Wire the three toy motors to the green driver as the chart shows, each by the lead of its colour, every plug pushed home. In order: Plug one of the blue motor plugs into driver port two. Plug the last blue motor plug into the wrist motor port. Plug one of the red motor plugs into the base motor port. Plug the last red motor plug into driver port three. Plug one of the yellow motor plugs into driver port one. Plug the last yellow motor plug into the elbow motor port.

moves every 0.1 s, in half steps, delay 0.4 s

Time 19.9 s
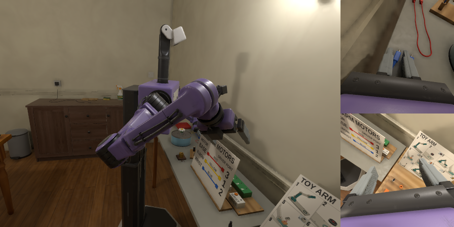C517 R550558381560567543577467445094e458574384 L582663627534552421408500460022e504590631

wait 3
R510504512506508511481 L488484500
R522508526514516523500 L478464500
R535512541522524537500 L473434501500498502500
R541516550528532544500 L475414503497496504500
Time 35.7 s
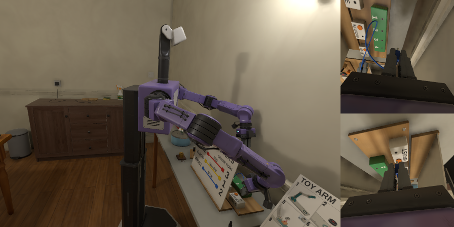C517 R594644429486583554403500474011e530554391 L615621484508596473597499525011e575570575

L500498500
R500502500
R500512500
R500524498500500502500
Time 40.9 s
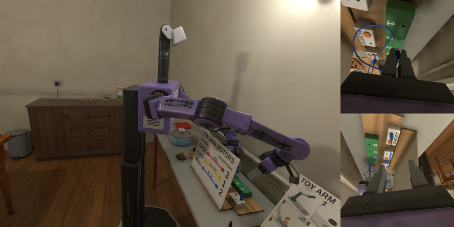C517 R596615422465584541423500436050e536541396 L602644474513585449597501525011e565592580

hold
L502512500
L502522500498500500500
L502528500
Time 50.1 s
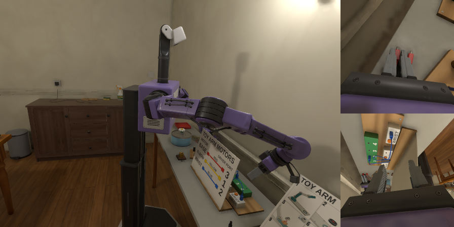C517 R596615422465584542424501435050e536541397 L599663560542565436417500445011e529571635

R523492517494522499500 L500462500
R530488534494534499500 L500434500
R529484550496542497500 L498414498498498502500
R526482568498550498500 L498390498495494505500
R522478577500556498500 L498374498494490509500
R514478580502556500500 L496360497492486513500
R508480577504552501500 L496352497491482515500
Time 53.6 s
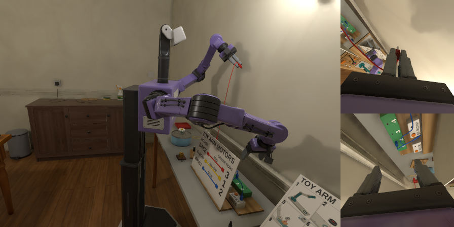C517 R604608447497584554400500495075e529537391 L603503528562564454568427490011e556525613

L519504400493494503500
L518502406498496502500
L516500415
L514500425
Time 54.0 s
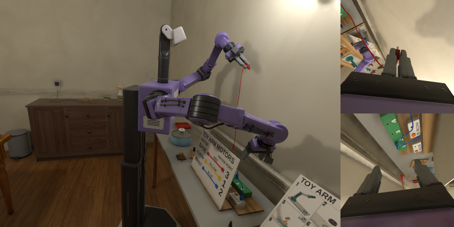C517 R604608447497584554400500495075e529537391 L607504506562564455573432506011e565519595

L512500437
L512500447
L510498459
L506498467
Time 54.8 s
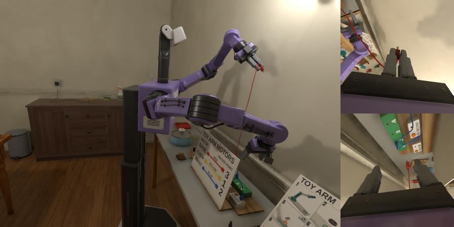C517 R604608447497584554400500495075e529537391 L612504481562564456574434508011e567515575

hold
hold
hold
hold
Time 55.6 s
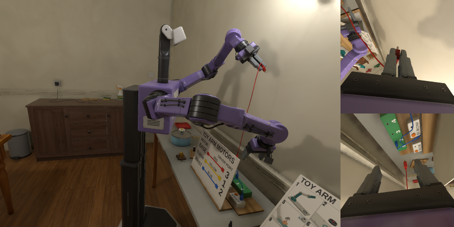C517 R604608447497584554400500495075e529537391 L612504479562564456574434508011e567515572

R498518512500500502481
R496534524
R493544537499498504500
R492544543
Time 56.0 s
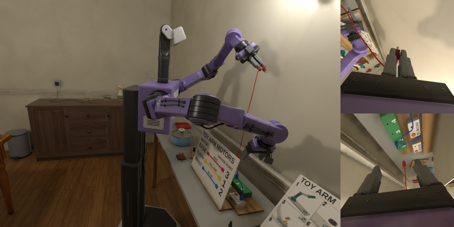C517 R604608447497584554400500495075e529537391 L612504479562564456574434508011e567515572

R492542545500496502500
R492540545502496502500
R492532541
R495522536
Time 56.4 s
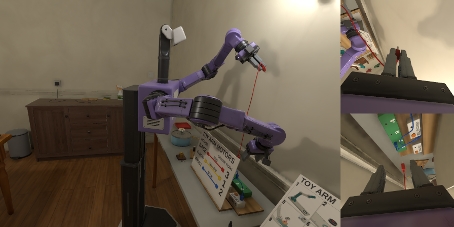C517 R603612450496584554400499495056e531539392 L612504479562564456574434508011e567515572

R498512524
R500504512500500500500
hold
hold
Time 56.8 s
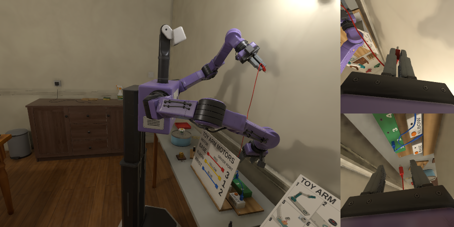C517 R602619458494584554400497492056e535541395 L612504479562564456574434508011e567515572

hold
hold
hold
hold
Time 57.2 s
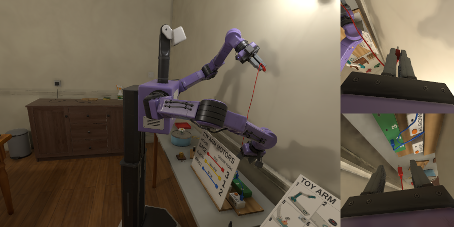C517 R602621461493584554400497492056e536542396 L612504479562564456574434508011e567515572

hold
hold
R499502506500500500488
R501504514500500498500
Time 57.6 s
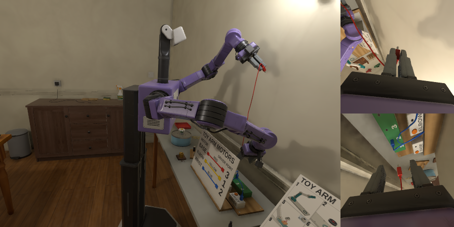C517 R602621461493584554400497492056e536542396 L612504479562564456574434508011e567515572

R501506527501500496500
R500508535501500496486
R499508538
R497508536
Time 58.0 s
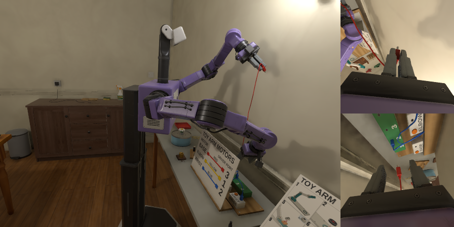C517 R602621461493584554400497492043e536542396 L612504479562564456574434508011e567515572

R498506524
hold
hold
R500500500500500500470
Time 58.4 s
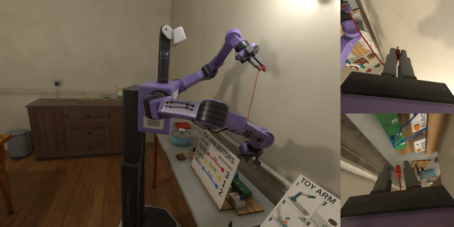C517 R602622466495584555400499492030e538543398 L612504479562564456574434508011e567515572

hold
hold
hold
hold
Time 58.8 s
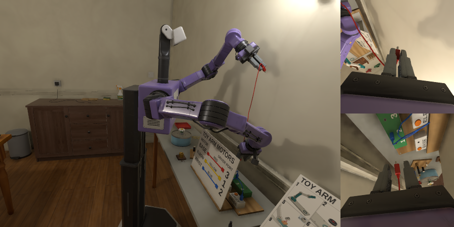C517 R602623469495584555400499492030e539543399 L612504479562564455574434508011e567515572

hold
R503506492498488498500 L494524499501504506500
R509516483496474497500 L489554496504508513500
R515528474496460497500 L483586495506514521500
R520538469496454499500 L479608494509518528500
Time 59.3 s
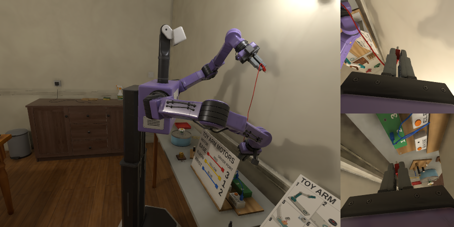C517 R602623469495584555400499492011e539543399 L612504479562564456574434508011e567515572

R520550467498454500500 L475626493508524532500e530570512
R518558469500458500500 L469640494508526534500
R513562474500466498500 L464646497506526534500
R508562481500476498500 L461648501506526534500
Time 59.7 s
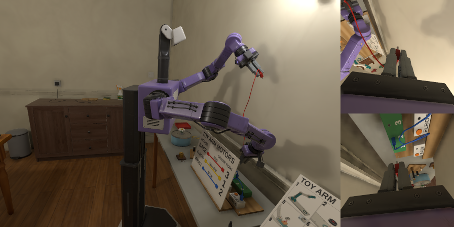C517 R603626466487585552403500476011e541545402 L610514478554570454580440503011e569518574

R504556491 L460646507504524531500
R501546496 L459646513501522527500
R500530500500498500500 L458644519500518522500
L457642523498516520500
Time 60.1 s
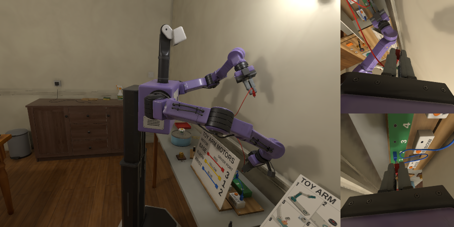C517 R606636461475585547411500454011e548552410 L605538477533581451589456488011e574531576

L456642526498516520500
L458642527496518520500
L460642527496518522500
L464642530496520524500
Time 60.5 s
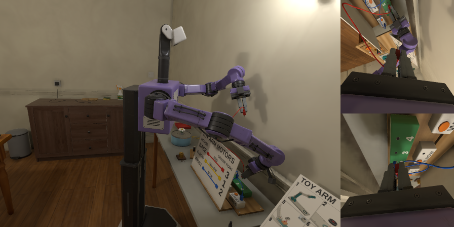C517 R607644460474585546413500450011e549558414 L598563479513585449593471476011e576547582

L466642530495520526500
L467640533493520525500
L470630531494520523500e465570526
L473616527494518521500
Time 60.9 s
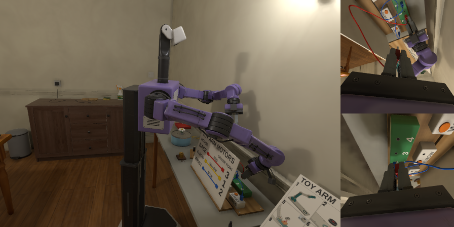C517 R607644460474585546413500450011e550558414 L591591485495584447592483465011e572567592

L479598525495516517500
L482578519495512513500
L490550512
hold
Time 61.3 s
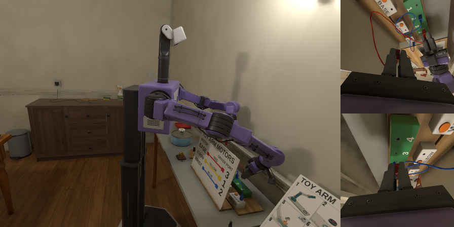C517 R607644460474585546413500450011e550558414 L586612489478581445589494456011e568576597

L500506502500500502500
hold
L500500500
R500502500
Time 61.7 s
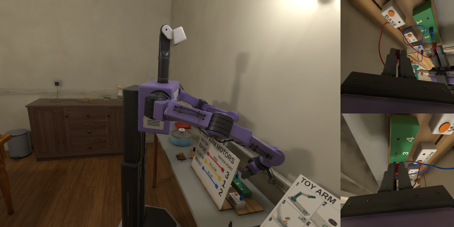C517 R607644460474585546413500450011e550558414 L583624492469578445587499450011e564583598

R500510500
R498522498
R498526500502502500500
R500524500
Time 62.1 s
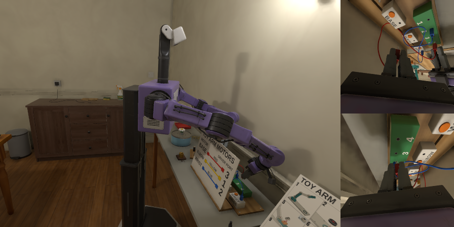C517 R607644460474585546413500450011e550558414 L583625493468577445587500450011e564583598

R500518500
R500512500
R500510500
R500512500
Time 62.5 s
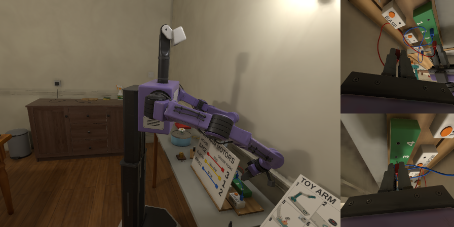C517 R606647460473584547413500451011e550560415 L583625493468577445587500450011e564583598

R500512500
R500512500
R500510500
hold
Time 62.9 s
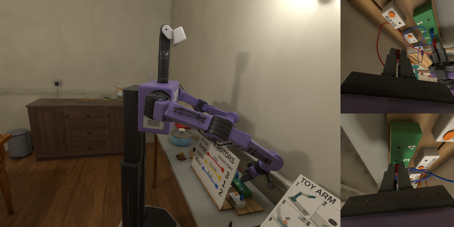C517 R606650460474584547413500451011e550562416 L583625493468577445587500450011e564583598

hold
R500512500
R500518500
R500522500
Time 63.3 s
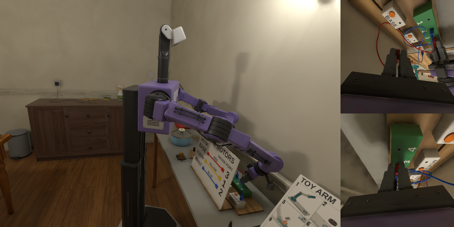C517 R606651460474584548413501451011e550563416 L583625493468577445587500450011e564583598

R500524500
R500524500
hold
hold
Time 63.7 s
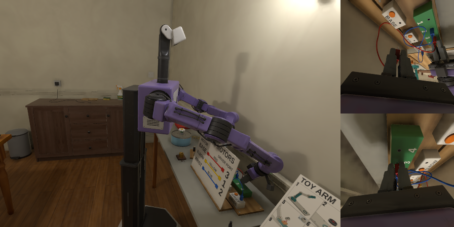C517 R606651460474584548413501451011e550564417 L583625493468577445587500450011e564583598

hold
hold
R500506500
R500500500
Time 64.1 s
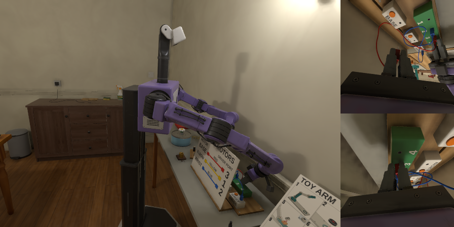C517 R606652460473583548413501451011e550565418 L583625493468577445587500450011e564583598

R500498500
hold
hold
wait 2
R500498500
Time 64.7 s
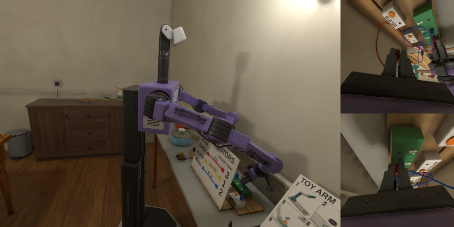C517 R606652460473584548413500451011e550564417 L583625493468577445587500450011e564583598

R500496500
hold
hold
R500496500500500500510
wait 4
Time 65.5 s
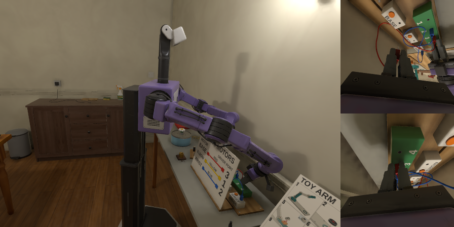C517 R606652460474584547413500451011e550564417 L583625493468577445587500450011e564583598

hold
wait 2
R498502500
hold
hold
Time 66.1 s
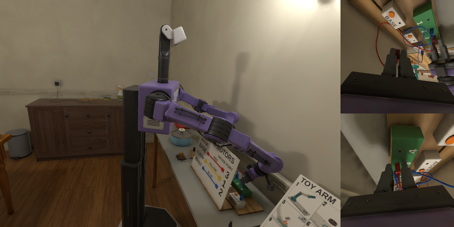C517 R607652460474584547413500451021e550564417 L583625493468577445587500450011e564583598

hold
R503484492 L492514488
R509468483 L486532479
R515450476500506500500 L481550472500502500500
R515440472500512500529 L482560474
R513430474498522500500 L486564479
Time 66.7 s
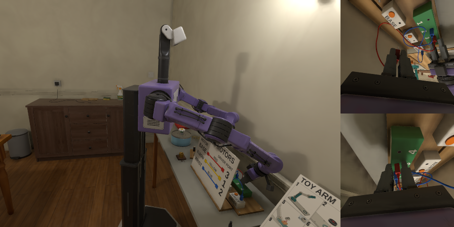C517 R606652460474584547413500451021e550564417 L583625493468577445587500450011e564583598

R510424478498532500500 L489562484
R505426485500542500500 L492556490
R501434492502548500500 L497546495
R498446498504546501500 L498528500
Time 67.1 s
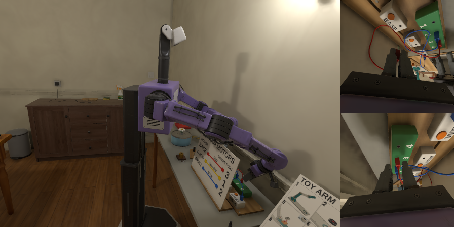C517 R609642455477584548410500456050e548558412 L580635488467577445586500449011e563588594

R498458500504538503500
R500474500504524503500
R500486500502512500500
hold
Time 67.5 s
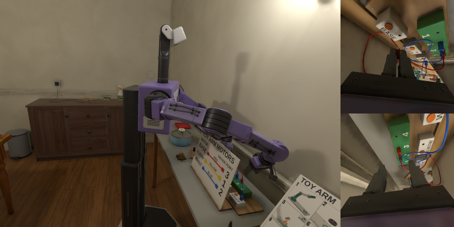C517 R610631453489585552402501478050e543551404 L579643486468577445586500449011e562590592

L500500500
L500500500
L500504500
L500518500498500502500
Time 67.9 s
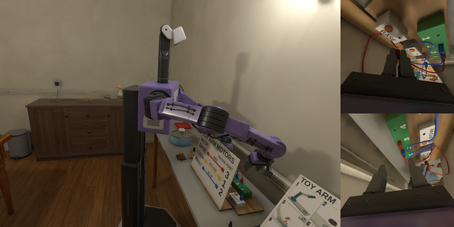C517 R610627453496584555400500492050e539548398 L579644487468577445586500449011e562591592

L500532498496498501500
L500530498496498501500
hold
hold
hold
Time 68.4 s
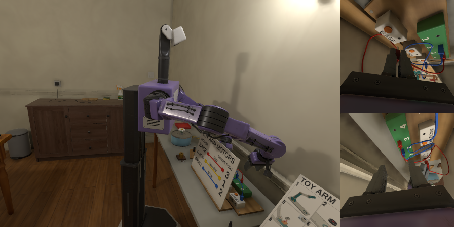C517 R609627453496584555400500493050e538548398 L579645487468577445586500449011e561591592

L500504502
L502508502500502502500
L502512502
L500512500
L500512500
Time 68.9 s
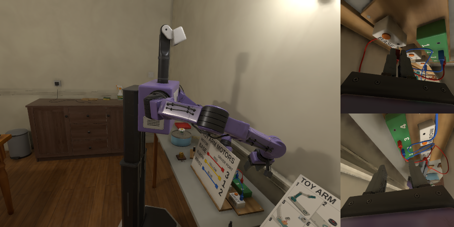C517 R609627453496584555400500493050e538548398 L579648486468576443587500450011e560593592

L500512500
hold
hold
hold
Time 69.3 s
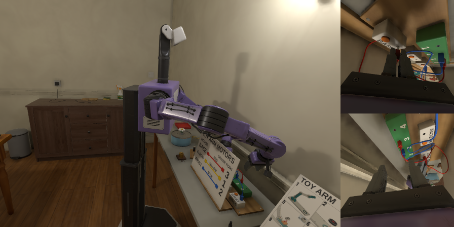C517 R610627453496584555400500493050e538548398 L579650486466575444586500449011e560594591

L500512500
L500518500
L500524500
L500526500
hold
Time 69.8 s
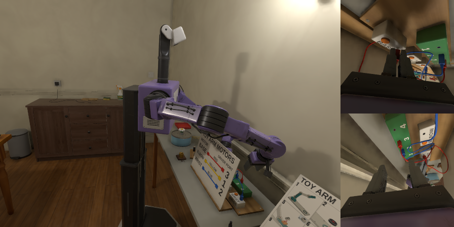C517 R609627453496584555400500493050e539548398 L579651486466575443586500449011e560594591

R502502500
hold
hold
hold
